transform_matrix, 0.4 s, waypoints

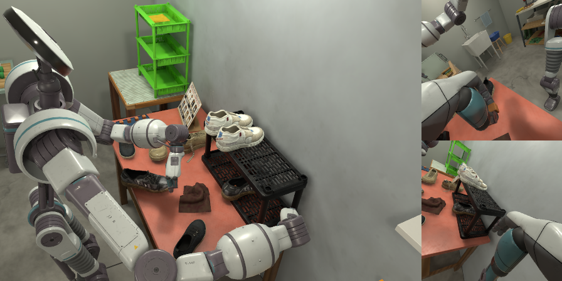R 698 -564 302, 12 12 -98, 70 69 17, 119, tips 21 -12 152, 30 128 154, 6 128 155. L 452 -70 197, 0 0 -100, 39 92 0, 6, tips 22 -40 153, 24 -77 154, 9 -55 79. Base. Camera -20 -1189 1399, 40 69 -61, 88 -46 7
right matrix: -0.706 0.698 0.120 0.698 0.708 0.695 0.125 -0.564 0.003 0.173 -0.985 0.302; gripper: 0.119; thumb: 0.021 -0.012 0.152; index: 0.030 0.128 0.154; middle: 0.006 0.128 0.155
left matrix: -0.919 0.394 -0.001 0.452 0.394 0.919 0.005 -0.070 0.003 0.004 -1.000 0.197; gripper: 0.006; thumb: 0.022 -0.040 0.153; index: 0.024 -0.077 0.154; middle: 0.009 -0.055 0.079
base: 0.000 0.000 0.000

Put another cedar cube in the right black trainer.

right matrix: -0.706 0.698 0.122 0.698 0.708 0.695 0.126 -0.564 0.003 0.175 -0.985 0.302; middle: 0.006 0.129 0.155
left matrix: -0.733 0.680 -0.002 0.436 0.680 0.733 -0.001 -0.224 0.001 -0.002 -1.000 0.175; gripper: 0.000; thumb: 0.023 -0.050 0.150; index: 0.025 -0.067 0.151; middle: 0.009 -0.055 0.080
